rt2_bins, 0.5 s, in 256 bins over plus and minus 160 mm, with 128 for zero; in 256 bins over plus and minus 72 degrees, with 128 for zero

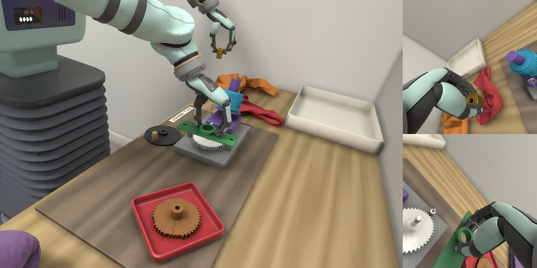R 620 -8 882, 0 1 -100, 100 6 0, 30, tips 12 14 104, 18 55 105, 3 57 105. L 492 300 972, 0 0 -100, -90 -43 0, 21, tips 13 -21 105, 18 -53 105, 3 -55 105. Base. Camera 791 -440 1141, -34 78 -52, 88 46 11

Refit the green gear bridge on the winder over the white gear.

0 110 183 124 128 128 126 208 128 129 128 128 128 128 128 128 128 128 128 128 128 128 128 236 128 128 128 128 128 128 128 128 128 128 128 128
